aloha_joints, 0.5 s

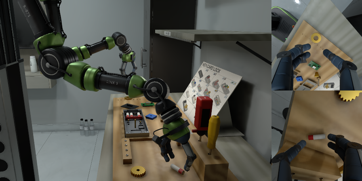R joints 20 18 67 -20 -48 -134, 605 -425 53, 12 10 -99, -58 82 2, 54, tips 0 -36 146, 12 35 147, -12 35 147. L joints 16 -4 113 -13 -71 -161, 472 357 167, -1 0 -100, 82 57 -1, 31, tips 0 25 146, 12 -23 147, -12 -23 147. Torso joints 802. Base. Camera 438 -1057 465, 5 96 -27, 100 -6 0
[0.279, -0.072, 1.971, -0.222, -1.243, -2.815, 0.24, 0.000, 0.025, 0.146, 0.012, -0.023, 0.147, -0.012, -0.023, 0.147, 0.357, 0.308, 1.162, -0.347, -0.845, -2.338, 0.43, 0.000, -0.036, 0.146, 0.012, 0.035, 0.147, -0.012, 0.035, 0.147, 0.802, 0.000, 0.000, 0.000]

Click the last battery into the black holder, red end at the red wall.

[0.279, -0.072, 1.972, -0.222, -1.243, -2.815, 0.25, 0.000, 0.025, 0.146, 0.012, -0.024, 0.147, -0.012, -0.023, 0.147, 0.357, 0.322, 1.084, -0.369, -0.785, -2.304, 0.43, 0.000, -0.036, 0.146, 0.012, 0.035, 0.147, -0.012, 0.035, 0.147, 0.802, 0.000, 0.000, 0.000]
